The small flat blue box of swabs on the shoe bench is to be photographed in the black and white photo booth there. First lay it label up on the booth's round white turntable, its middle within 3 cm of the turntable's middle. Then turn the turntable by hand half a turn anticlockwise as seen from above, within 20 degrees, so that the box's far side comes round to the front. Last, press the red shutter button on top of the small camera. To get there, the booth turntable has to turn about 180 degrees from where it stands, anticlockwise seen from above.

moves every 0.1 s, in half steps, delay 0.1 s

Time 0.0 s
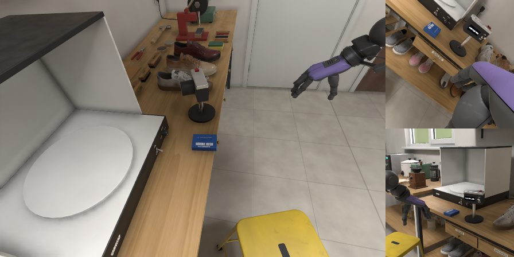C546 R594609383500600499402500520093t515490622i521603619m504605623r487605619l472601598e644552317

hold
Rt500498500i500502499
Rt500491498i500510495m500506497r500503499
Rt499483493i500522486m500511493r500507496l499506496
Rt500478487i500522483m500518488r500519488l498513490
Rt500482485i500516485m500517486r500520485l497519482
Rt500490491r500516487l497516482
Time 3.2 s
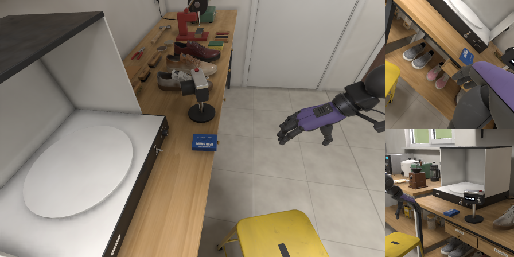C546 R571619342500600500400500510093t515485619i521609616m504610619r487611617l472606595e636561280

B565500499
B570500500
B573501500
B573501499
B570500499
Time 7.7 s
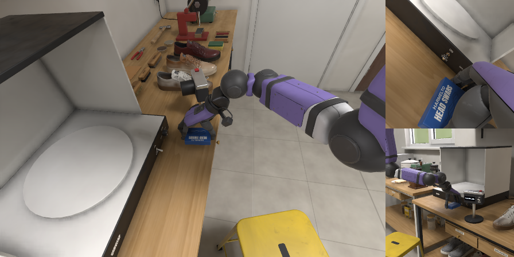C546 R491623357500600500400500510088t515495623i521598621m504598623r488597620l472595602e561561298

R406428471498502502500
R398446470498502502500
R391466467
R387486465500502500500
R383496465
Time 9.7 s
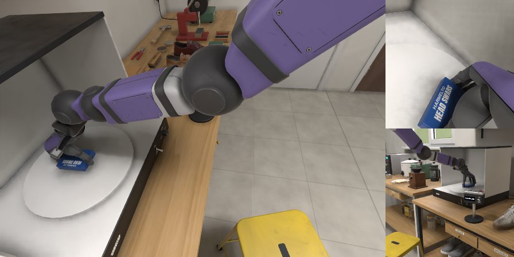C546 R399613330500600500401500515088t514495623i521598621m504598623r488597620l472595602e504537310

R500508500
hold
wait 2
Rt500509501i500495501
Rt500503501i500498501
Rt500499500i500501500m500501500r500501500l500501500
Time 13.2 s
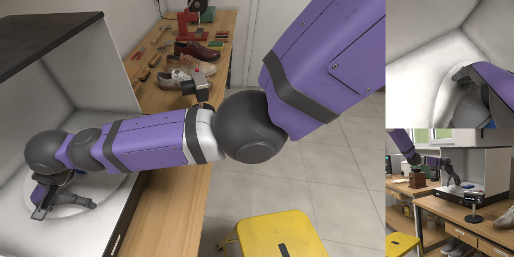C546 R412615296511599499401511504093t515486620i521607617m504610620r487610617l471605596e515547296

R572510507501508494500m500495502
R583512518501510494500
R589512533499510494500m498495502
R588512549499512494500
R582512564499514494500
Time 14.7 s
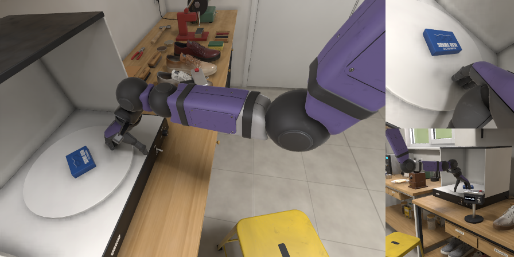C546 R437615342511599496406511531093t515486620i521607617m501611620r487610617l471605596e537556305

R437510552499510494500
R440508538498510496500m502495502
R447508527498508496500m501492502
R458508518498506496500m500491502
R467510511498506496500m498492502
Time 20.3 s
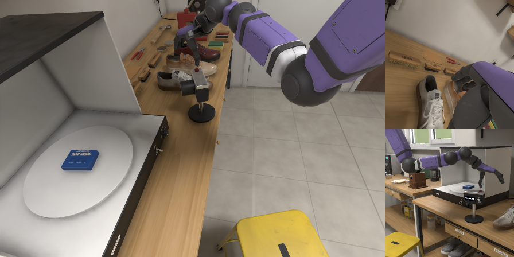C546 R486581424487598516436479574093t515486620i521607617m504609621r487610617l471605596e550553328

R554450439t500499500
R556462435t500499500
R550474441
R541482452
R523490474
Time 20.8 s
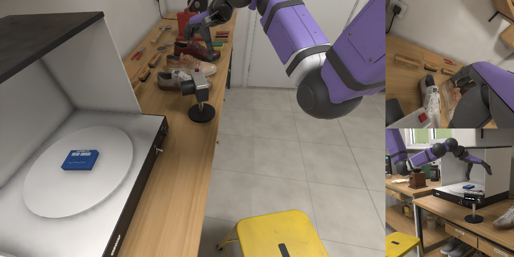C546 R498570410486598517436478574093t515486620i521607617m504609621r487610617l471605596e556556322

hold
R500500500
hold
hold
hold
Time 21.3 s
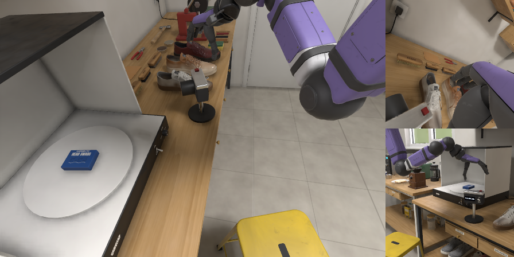C546 R500569408486598516436479574093t515486620i521607617m504609621r487610617l471605596e558556322

hold
hold
hold
hold
hold
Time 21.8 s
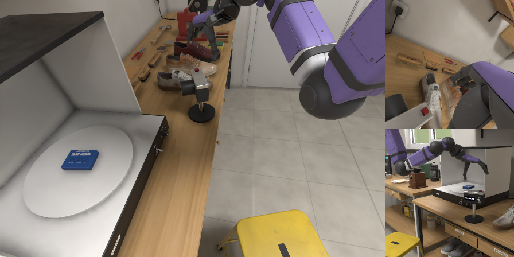C546 R500569408486598516436479574093t515486620i521607617m504609621r487610617l471605596e558556322

hold
hold
hold
hold
hold
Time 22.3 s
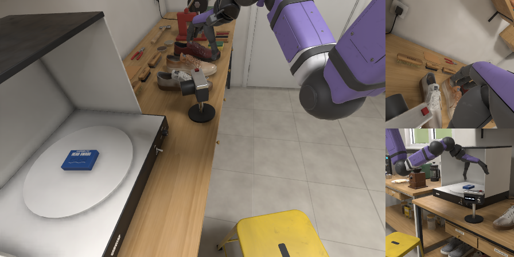C546 R500569408486598516436479574093t515486620i521607617m504609621r487610617l471605596e558556322

done
